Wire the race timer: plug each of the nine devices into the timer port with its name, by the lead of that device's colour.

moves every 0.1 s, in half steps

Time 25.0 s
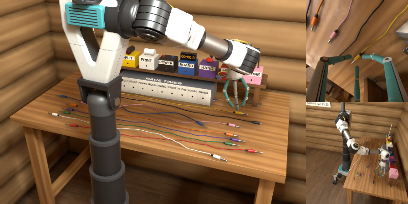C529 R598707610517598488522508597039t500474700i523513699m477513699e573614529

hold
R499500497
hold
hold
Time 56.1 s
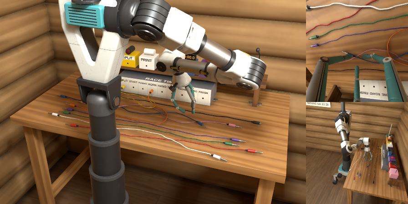C529 R538697584527596507458505590040t500474699i523513700m477513700e576619509

R579496410495544504500e537446409
R581494411498544504500
R581496410497544505500
R581498410497544505500
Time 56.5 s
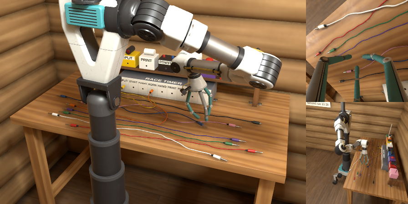C529 R552697568525597499483506598040t500474699i523513700m477513700e581609493

R581504411495542504500
R577514414495542504500
R569530425498538504500
R558540438498534504500
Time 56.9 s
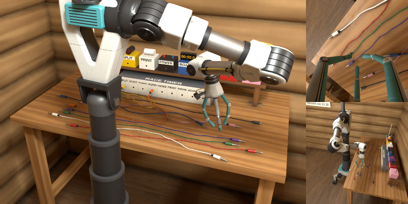C529 R566700552520597491509508599040t500474699i523513700m477513700e583599479

R540546453499526502500
R526542468499518502500
R511528483
hold
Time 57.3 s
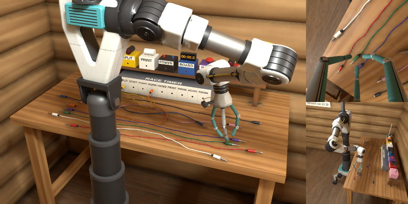C529 R572708545518598488521508597040t500474699i523513700m477513700e583597475

R499502497
hold
hold
R498508499t500503500i497498500m502498500
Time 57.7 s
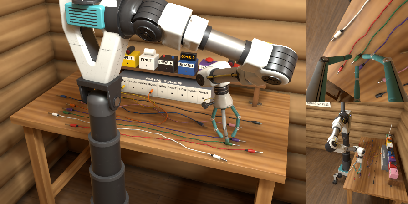C529 R572708545518598488521508597040t500474699i523513700m477513700e583598475

R498518499t500505500i495497500m504497500
R498526499m504497500
R500530500t500501500i499499500m501500500
R500530500t500509497i489493496m511494496
